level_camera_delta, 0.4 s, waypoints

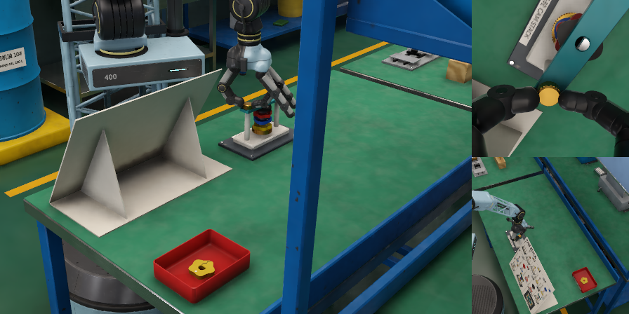R 46 664 1525, 2 100 0, 97 -2 -24, 18, tips 0 -23 157, 30 117 164, 0 18 158, -30 117 163. Base. Camera 1640, 1 47 88, 100 -2 0

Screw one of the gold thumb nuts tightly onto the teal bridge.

R498500501499586500485t500509497i500487509m500487495r500487508 B500500500
